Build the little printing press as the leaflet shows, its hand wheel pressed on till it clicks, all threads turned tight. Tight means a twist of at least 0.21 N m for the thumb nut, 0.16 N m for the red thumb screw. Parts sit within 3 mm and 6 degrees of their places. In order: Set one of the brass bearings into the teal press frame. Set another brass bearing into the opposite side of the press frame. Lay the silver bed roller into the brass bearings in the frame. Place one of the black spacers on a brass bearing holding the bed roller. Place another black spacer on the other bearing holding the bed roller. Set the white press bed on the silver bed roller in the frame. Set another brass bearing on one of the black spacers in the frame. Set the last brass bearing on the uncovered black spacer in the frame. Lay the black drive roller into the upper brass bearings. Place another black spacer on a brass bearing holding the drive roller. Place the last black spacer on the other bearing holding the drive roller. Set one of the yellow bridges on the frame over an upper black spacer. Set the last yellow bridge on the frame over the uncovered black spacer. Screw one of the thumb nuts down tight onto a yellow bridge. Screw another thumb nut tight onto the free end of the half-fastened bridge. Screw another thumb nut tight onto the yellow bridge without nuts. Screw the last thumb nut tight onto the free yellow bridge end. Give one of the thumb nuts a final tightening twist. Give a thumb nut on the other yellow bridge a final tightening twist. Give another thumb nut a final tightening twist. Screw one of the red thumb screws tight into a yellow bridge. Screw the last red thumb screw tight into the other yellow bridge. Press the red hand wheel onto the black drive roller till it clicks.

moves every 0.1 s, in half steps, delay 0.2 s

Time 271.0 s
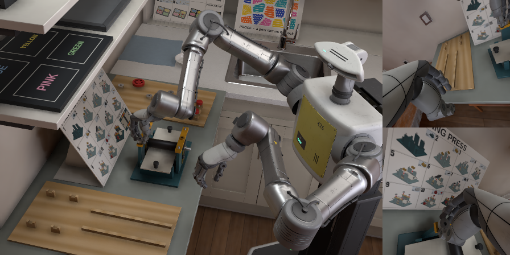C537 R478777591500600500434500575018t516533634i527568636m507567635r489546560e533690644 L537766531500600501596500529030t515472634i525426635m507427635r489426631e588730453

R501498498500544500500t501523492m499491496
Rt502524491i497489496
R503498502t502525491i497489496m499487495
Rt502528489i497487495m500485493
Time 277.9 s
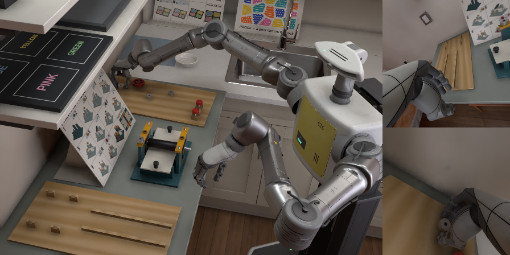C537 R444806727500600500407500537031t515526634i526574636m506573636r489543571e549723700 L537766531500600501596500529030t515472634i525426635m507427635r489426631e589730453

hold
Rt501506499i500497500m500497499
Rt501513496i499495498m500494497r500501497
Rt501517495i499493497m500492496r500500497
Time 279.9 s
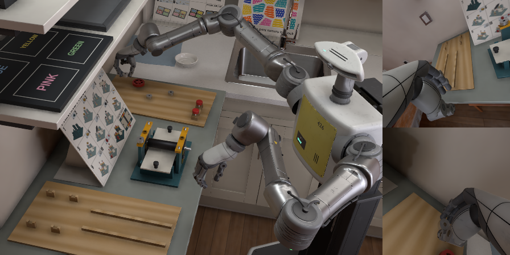C537 R452782713499600501401499513021t515530634i526568635m507567636r489545563e564710709 L537766531500600501596500529030t515472634i525426635m507427635r489426631e589730453

R540472407498432499500t500508498i499496499m500496498r500500499e504486498
R539474409498432499500t500510498i499495499m500495498r500501498e494492494
R536476409497432498500t500511498i499494499m500494498
R536480409498430496500t500512497i499494498
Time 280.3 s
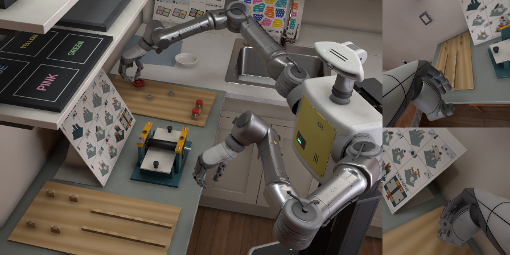C537 R460776694499600501406499466020t515531634i526568635m507567635r489545563e570707712 L537767531500600501596500529030t515472634i525426635m507427635r489426631e589730453

R534482408499430497500t500510497m500495498r500501499
R531482409498430499500t500508498i499496499m500496499
R533482410498430499500t500506499i499497500m500497499
R531482409499430497500t500507498i499497499r500499501e449498461
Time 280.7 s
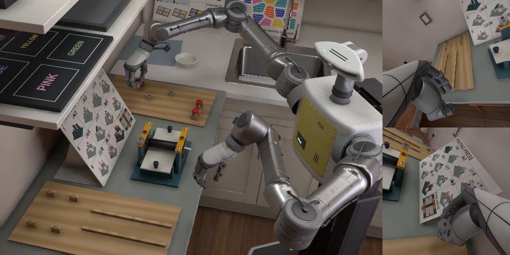C537 R467772675499600501434500425020t515531634i526567635m507566635r489546561e567706710 L537766531500600501596500529030t515472634i525426635m507427635r489426631e589730453

R531484409499430497500t500507499e442496454
R530486408499432497500t500505499i500498499m500497499r500499502e438500449
R529488405499432497500t500505499i500497499r500499502e438504445
R528490402499432497500t500506499e437508439
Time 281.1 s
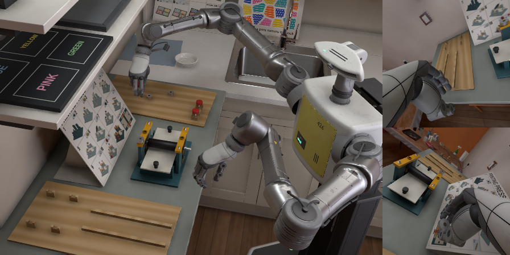C537 R474769656499600501479501402021t515531634i525568635m507567636r489546561e559706704 L537766531500600501596500529030t515472634i525426635m507427635r489426631e589730453

R529494400499432497500t500506499r500500501e437506432
R529498400499436497500t500505499i499498500r500500501e439506428
R524508409498450499500t500505499m499498499e446510435
R519516425500464500500t500504499r500499501e457510445
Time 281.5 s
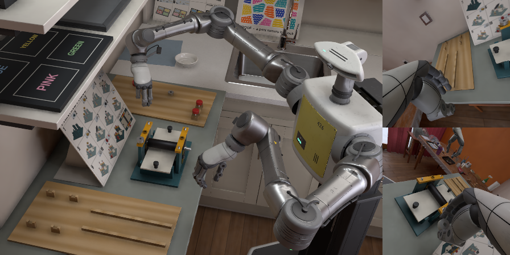C537 R479767636499600500529501404021t515530635i526567635m507567636r489545563e548706693 L537767531500600501596500529030t515472634i525426635m507427635r489426631e588730453

R514520455500480500500t500504499i500498499r500499502
R508518479498492499500t500503499i500499499m500499499
R506512494t500503499r500500502
R504504498500500500500t500505499i500498499m500498499
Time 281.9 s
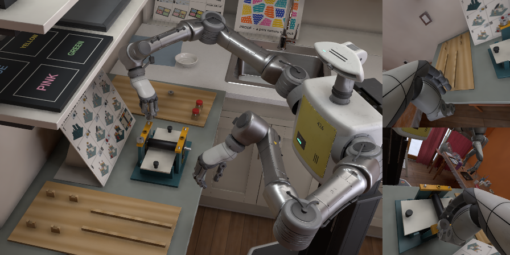C537 R483770620499600501555501416021t515530635i525568636m506567636r489544565e540707683 L537767530500600501596500529030t515472634i525426635m507427635r489426631e588730453

Rt500508498i499496499m500496499r500500499
Rt500511497i499494499m500495498r500501497
Rt500511497m500495498
R502502501t500510498r500501497
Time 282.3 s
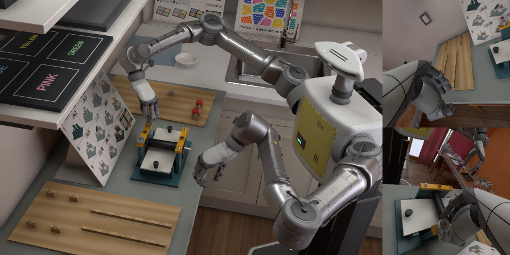C537 R483772620500600500555500417021t515530634i526568635m506567635r489544566e539708683 L537766531500600501596500529030t515472634i525426635m507427635r489426631e588730453

R499508502t500509498r500501497
R499512502t500509498i499495498
R502512501t500508498i499496499m500496499
R503510499t500507498m500497499
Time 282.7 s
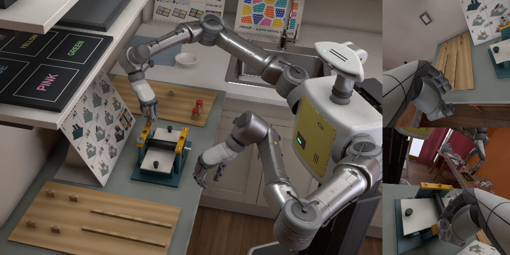C537 R483773620500600500555500417020t515531634i526567636m506566635r489546562e539709682 L537766531500600501596500529030t515472634i525426635m507427635r489426631e588730453

R504504498t500507499
Rt500508498i500496499
Rt500510498m500496499
R503504499t500511498i500496499
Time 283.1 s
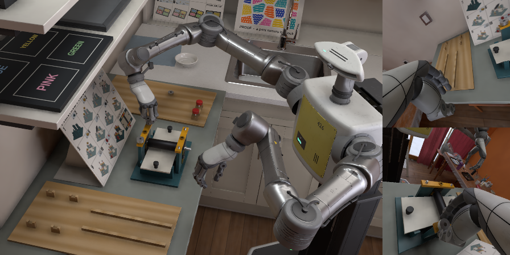C537 R482775620500600500555500417020t515530634i525567635m507566635r489546561e539710682 L537766531500600501596500529030t515472634i525426635m507427635r489426631e588730453

Rt500510498m500497499
R504502500500502500500t500509498
R504500498500514500500t500508498i499497499m500498499
R502500497500534500500t500507498i499498499
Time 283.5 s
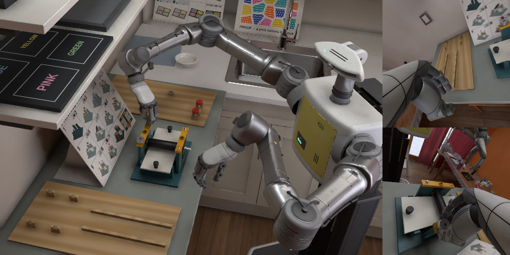C537 R482775620500600500555500417020t515530634i526567635m507566635r489546561e539710682 L537766531500600501596500529030t515472634i525426635m507427635r489426631e588730453

R503500499502570501500t499506499m500499500r500500501e536480541
R503500502502600501500t500508498r500499502
R505498503499604502500t500511498i499495499m500496499r500500501e560462554
R503498502499598502500t500511497i499494498r500500499
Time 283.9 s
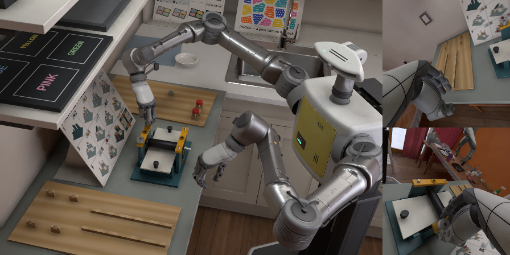C537 R482776620500600501531501405020t515530634i526568635m507566635r489546561e543708688 L537767531500600501596500529030t515472634i525426635m507427635r489426631e588730453

R503500499499590502500t500509497
R504500498498580503500t499508498i499495499r500501498
R504500498498572503500t499509498i499494499
R507500497499570502500t500513497i499493498m500495498e510502511
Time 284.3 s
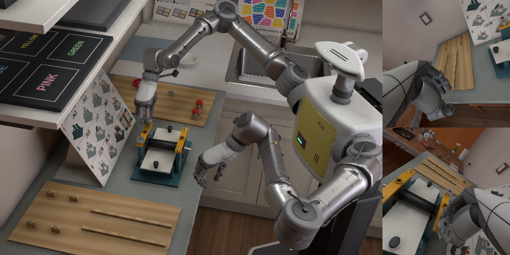C537 R482775621501600502467502406019t515532634i526568635m507566635r489546562e555700697 L537766531500600501596500529030t515472634i525426635m507427635r489426631e588730453

R505500496501578503500t500513497e496532514
R504500498501588503500t500511497i499494498m500496498e482540503
R503498499500598504500t499509498i499495499
R504496498500608504500t499507498i499495499m500497499
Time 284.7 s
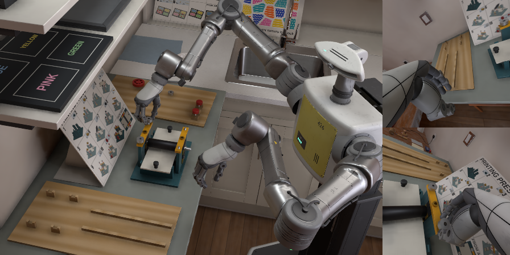C537 R483776620501600501418502443019t515531634i526567635m507566635r489547560e558700700 L537766531500600501596500529030t515472634i525426635m507427635r489426631e588730453

R502496497501616503500t499507498
R500496496502620501500t499507499m500498500e429482406
R500496496502622501500t499507499r500499501
R502496497504622500500t499507499i500497499m500499500e439472383
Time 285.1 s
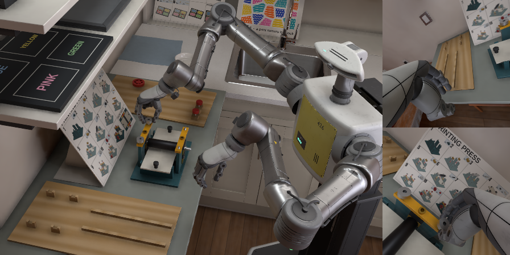C537 R483776620501600499402501518020t515531634i526568636m507566635r489547560e550703693 L537766531500600501596500529030t515472634i525426635m507427635r489426631e588730453

R502496497504620500500t499506499i500499500m499500500r500499502
R499496497504620500500t499505499r500499503e453490390
R499498497503608499500t500504499r500499503e466486400
R501496498503576499500t500504499i500500499m501500500r500499503e480480419
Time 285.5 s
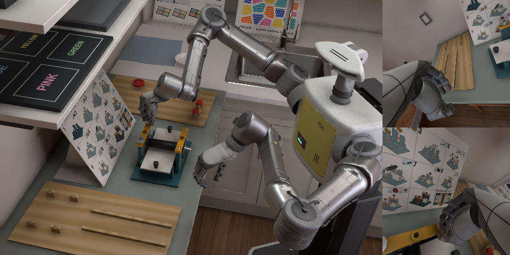C537 R483776620500600499452501588021t515529635i526567635m507565636r489546561e538698672 L537766531500600501596500529030t515472634i525426635m507427635r489426631e588730453

R501494498503538499500t500502500m500499500r500500501e492482448
R503494499503500499500t500501500i500500501r500500499
R504494500502462501500t500499500i500500501m499498499r500501498
R503496499500420500500t500499500i500501500m500499499
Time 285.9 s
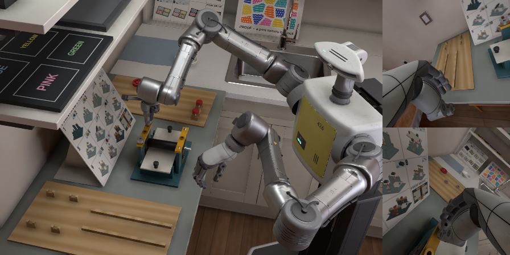C537 R482776620500600500507500600022t515530635i526567635m507568636r489545565e534694658 L537767530500600501596500529030t515472634i525426635m507427635r489426631e588730453

R503498499500392500500t500499500m500500499e528498572
R504500500500382500500t500498500i500502500
R504498500498380499500t499495500i500504500m500503500e545514601
R503500502497380501500i500506500m500508499r500499503
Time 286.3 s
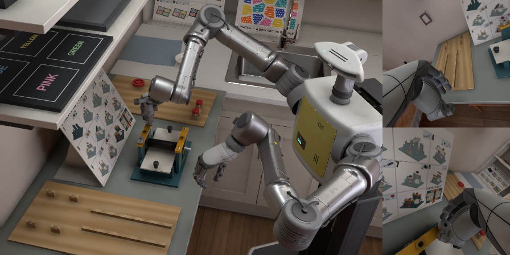C537 R482775620500600501457499590024t515528635i526568635m506568636r489546563e538693667 L537766531500600501596500529030t515472634i525426635m507427635r489426631e588730453

R503500502497380501500t500499500m501506500r500499505e558528603
R503498502497380501500t500502499r500499506
R504496500496384500500r500499505
R503496502496400500500e541510547
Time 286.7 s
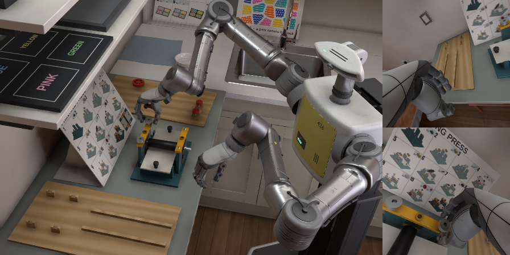C537 R483776620501600502403500523034t514524635i526574636m506575635r489545566e549696688 L537767531500600501596500529030t515472634i525426635m507427635r489426631e589730453

R501496503496412500500
R501496503497418501500
R499498502497424501500
R499496502498428499500e484512492
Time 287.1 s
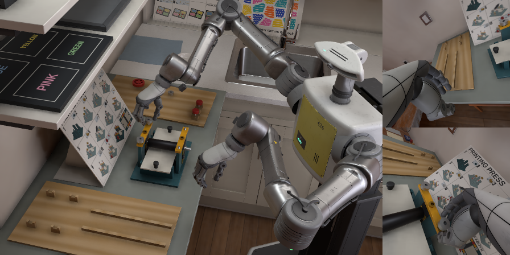C537 R483776620501600502414501449033t515526634i526575636m507575636r489544571e558699699 L537766531500600501596500529030t515472634i525426635m507427635r489426631e588730453

R501496498498426499500e471538494
R502498497499418497500e460562492
R502496497499408497500i500499500m500499500
R502496497498398496500t501503500i500496500m500495500
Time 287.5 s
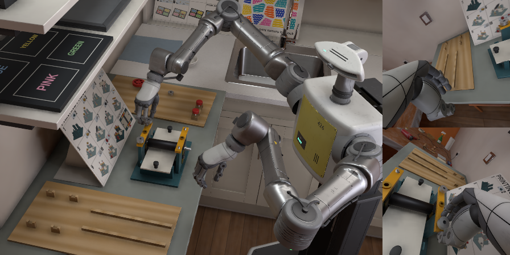C537 R483776621499600502454501411033t515526634i526575636m507575636r489544571e556702700 L537766531500600501596500529030t515472634i525426635m507427635r489426631e588730453

R503496495498388496500t501504500i500499500m500494500
R503498495499404497500m500494500
R505498496499434497500t501504500m500499499
R506496499502474497500
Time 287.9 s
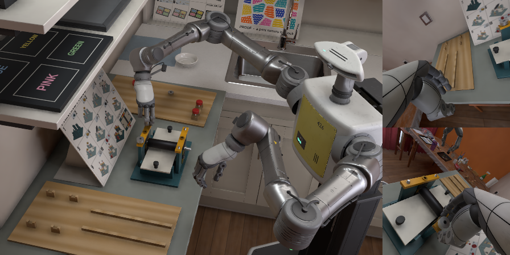C537 R482776620499600500527501404027t515529634i526573636m507571636r489544571e544712691 L537766531500600501596500529030t515472634i525426635m507427635r489426631e588730453

R506496501502512497500i499497500m500497499
R504498500501554498500t500508497i499494498m500493498r500500498e524486529
R504498500502592501500t501514496i499491498m499490497r500500497
R503498502502606501500t501516495i499491498m499490497r500500497e562466560
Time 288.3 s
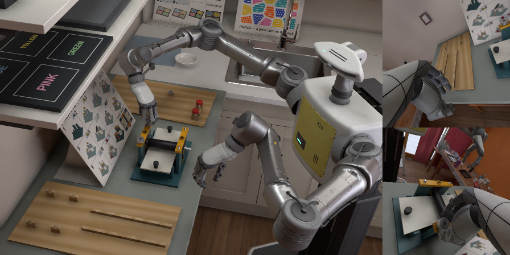C537 R482775620500600500549500413024t515532634i526573636m507570635r489544571e540715686 L537767531500600501596500529030t515472634i525426635m507427635r489426631e588730453

R503498502499602502500t501517494m500490496r500500497
R504498500499596502500t501518494i498490497m500490496r500500497e548462533
R503498499499590502500t501517494r500500497
R504496498498584503500t501517494r500501497
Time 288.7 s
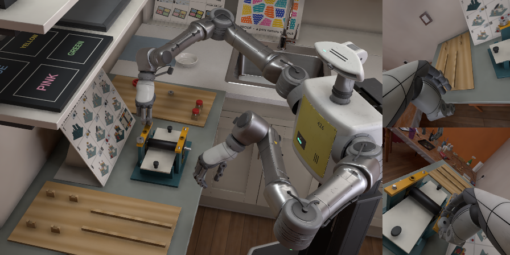C537 R482776620500600502490502400019t516534633i526571635m506567635r489544568e551709698 L537766531500600501596500529030t515472634i525426635m507427635r489426631e588730453

R504496498498582503500t501517494m500491496r500501497
R504496498498584503500t501517494r500501497e502498501
R503498495499588502500t501517494m500492496
R503498495501594503500t501517495i499491498m499492497r500501498
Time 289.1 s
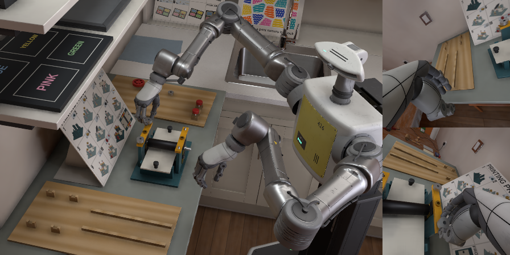C537 R483776620501600501427502432018t516534633i525570635m507566635r489545563e558704702 L537766531500600501596500529030t515472634i525426635m507427635r489426631e588730453

R502498497501606503500t501518494i499492498e450494448
R500496496501616503500t501518494r499501499
R499496494502620501500t500517495i499493498m500494498
R498498496503620499500t500516495i499494498m500495498r500501500e429482394
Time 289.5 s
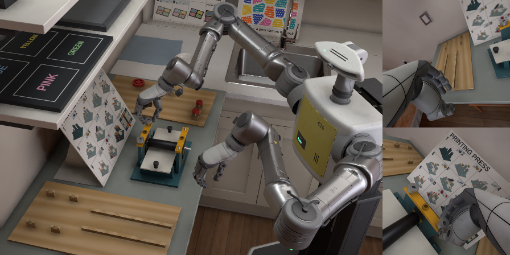C537 R483776620500600500400500496018t516533633i525569635m506565634r489546560e553704697 L537766531500600500596500529030t515472634i525426635m507427635r489426631e588730453

R498498496503620499500t500516495i499495498m500496498
R498496496503620499500t500515495i500497499m500497498e444488389
R498498496503622499500t500515495e454484389
R499498497503608499500t501520494i500496499m500496498e469468391
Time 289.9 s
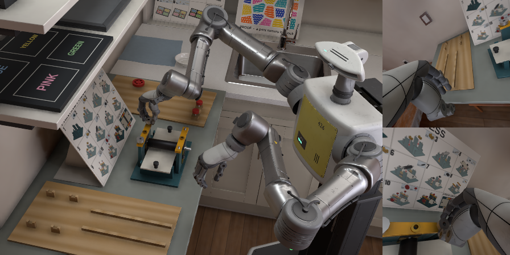C537 R483776620500600499434501575019t515531634i525568634m506564634r489547560e540701678 L537766531500600501596500529030t515472634i525426635m507427635r489426631e588730453

R498496499503576499500t501521493m500495498e485466415
R497496501501538498500t500512497i499497499m500497499e494476446
R496496502501500498500t500501500i500499500m500499500
R496496502501480498500t500498500i500499500m500500499
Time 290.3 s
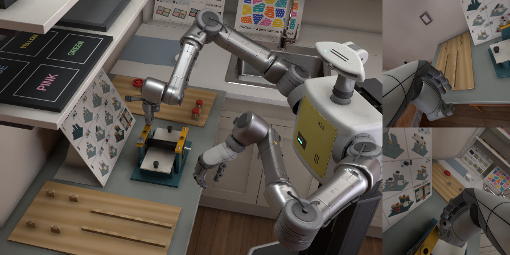C537 R483776620499600500502500600018t516533633i526569635m506565634r489547560e534695659 L537767530500600501596500529030t515472634i525426635m507427635r489426631e588730453

R499498502500484500500i500500499
Rt500500499i500501500m500500499
Rt500500499i500502500m500501500
Rt500498500i500503500m500503500
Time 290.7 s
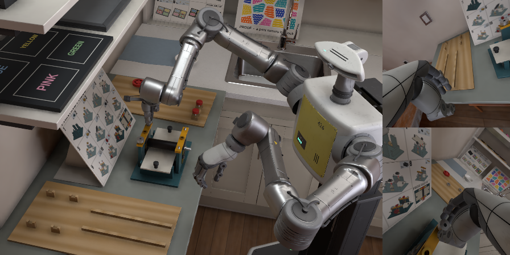C537 R482776620499600501498499600023t515529634i525568634m506567634r489547560e535693658 L537766531500600501596500529030t515472634i525426635m507427635r489426631e588730453

R504498498498482499500i500502500
R504498498498436499500t500499500
R506498499498396499500t500501500e527498569
R507498500498382499500t500501500
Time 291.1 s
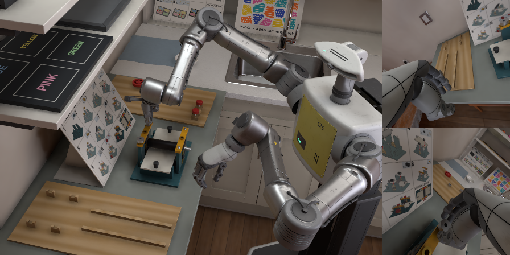C537 R482776620500600501493499600027t515527633i525571634m506570634r489547560e535693659 L537767530500600501596500529030t515472634i525426635m507427635r489426631e588730453

R506498501500380500500i500501500m500503500r500498504
R505500503500378500500t500499501i500502501m501504501r500499505e553524607
R503502502498378499500r500499506
R504500500497380498500r500499506
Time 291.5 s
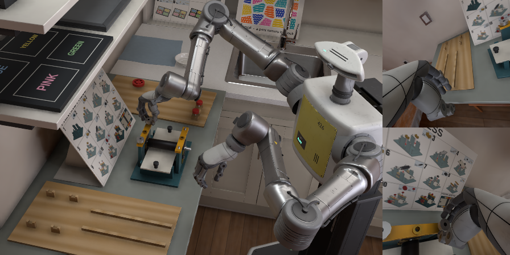C537 R483775619500600501423500563027t515528633i525572635m506571634r489546561e543694677 L537766531500600501596500529030t515472634i525426635m507427635r489426631e588730453

R503498502496384500500i500501500m500501500e556520573
R502496504494398501500r500499504
R502494501496412502500r500499502
R502496501497420501500
